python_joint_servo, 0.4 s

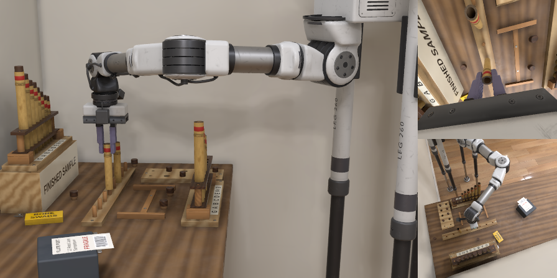R joints -12 95 99 87 84 81 36, 733 -293 892, 0 -1 -100, -94 33 0, 19. Torso joints 656. Base. Camera 898 1299 1308, -26 -93 -24, -96 27 -1
arm.servo_j([-0.213, 1.662, 1.723, 1.511, 1.465, 1.415, 0.629])
arm.gripper.move(0.019)
torso.move(0.656)
base.move(0.000, 0.000, 0.000)

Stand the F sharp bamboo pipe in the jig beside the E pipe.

arm.servo_j([-0.269, 1.730, 1.666, 1.666, 1.416, 1.452, 0.532])
arm.gripper.move(0.016)
